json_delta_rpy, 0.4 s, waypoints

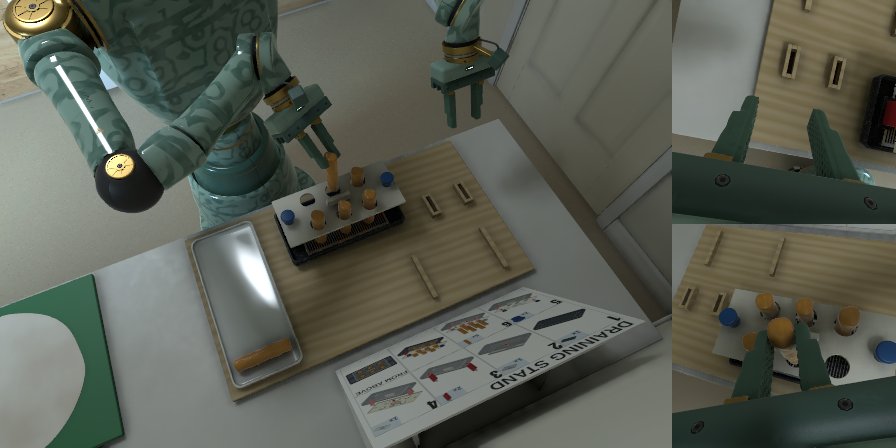R 463 0 212, 71 6 -70, 9 -100 0, 20. L 562 277 181, 42 -15 -89, -33 -94 0, 44. Base. Camera 843 -305 912, -34 28 -89, 68 73 -3

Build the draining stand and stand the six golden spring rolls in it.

{"right": {"position": {"x": 0.2, "y": -0.6, "z": -46.5}, "rotation": {"roll": 0.4, "pitch": 0.3, "yaw": -0.2}, "grip": 0.17}, "left": {"position": {"x": -0.8, "y": -0.4, "z": -0.2}, "rotation": {"roll": 0.1, "pitch": -0.3, "yaw": 0.4}}, "base": {"forward": -0.1, "left": -0.4, "turn_left": 0.0}}
